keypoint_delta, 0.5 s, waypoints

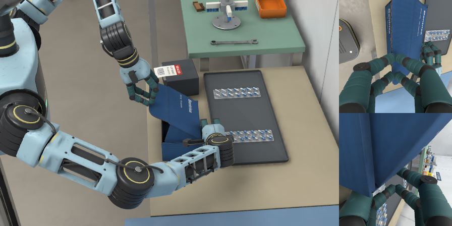R 83 1101 1270, -9 42 90, -4 -91 42, 0, tips 18 -4 131, 19 7 131, -19 5 131, -19 -6 130. L -91 974 1275, 35 94 1, 94 -35 1, 0, tips 19 6 130, 19 -7 131, -19 -7 131, -19 6 130. Base. Camera 1961, -2 63 78, 100 3 0

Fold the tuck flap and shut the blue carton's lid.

R499500500501500500501500500t500505498i500492496m500493497r500507497 L497499500505499500496502500t500495499i500509497m500508497r500493497 B500500500
